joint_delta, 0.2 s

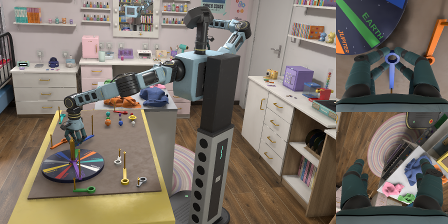R joints 13 130 -7 102 -50 90 95, 354 -443 371, 0 0 -100, 0 100 0, 112, tips 19 -66 131, 19 66 131, -19 66 131, -19 -66 131. L joints 98 100 -121 81 -88 67 -3, 294 630 40, 0 0 -100, 96 29 0, 7, tips 19 12 129, 19 -12 129, -19 -13 130, -19 14 129. Torso joints 725. Base. Camera -973 1365 766, 62 -70 -36, -73 -68 5

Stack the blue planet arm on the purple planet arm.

R501501501498501502499500 L524569596533458614571493t500498499i500505498m500506497r500493497 T498
